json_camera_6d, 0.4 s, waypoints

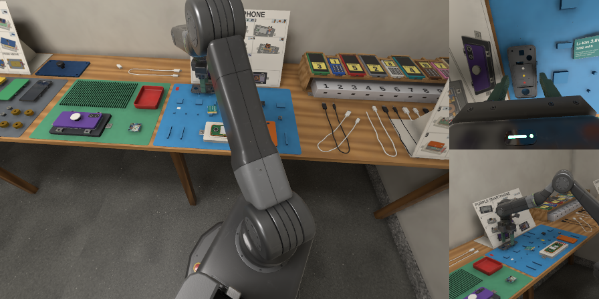R -90 -292 902, 0 58 82, -8 81 -57, 62. Base. Camera 598, 0 -58 -81
{"arm": {"position": [-0.090, -0.292, 0.902], "rotation": [0.997, 0.064, -0.044, -0.078, 0.815, -0.574], "gripper": 0.062}, "base": [0.000, 0.000, 0.000]}

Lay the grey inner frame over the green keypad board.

{"arm": {"position": [-0.090, -0.285, 0.913], "rotation": [0.997, 0.064, -0.043, -0.078, 0.816, -0.573], "gripper": 0.062}, "base": [0.000, 0.000, 0.000]}
